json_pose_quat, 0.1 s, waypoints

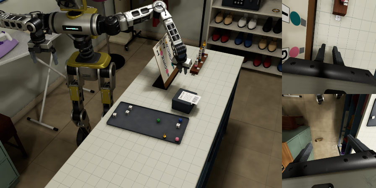R 356 -69 332, 0 0 -100, 0 100 0, 110. L 28 648 103, -31 12 -94, 35 94 1, 23. Base. Camera 1460 680 1113, -75 -16 -64, -18 98 -4
{"right": {"position": [0.356, -0.069, 0.332], "rotation": [0.000, 0.000, 1.000, 0.000], "gripper": 0.110}, "left": {"position": [0.028, 0.648, 0.103], "rotation": [0.163, -0.173, -0.971, -0.033], "gripper": 0.023}, "base": [0.000, 0.000, 0.000]}

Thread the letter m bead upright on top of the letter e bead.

{"right": {"position": [0.357, -0.069, 0.332]}, "left": {"position": [0.098, 0.606, 0.095], "rotation": [0.152, -0.195, -0.968, -0.030]}}
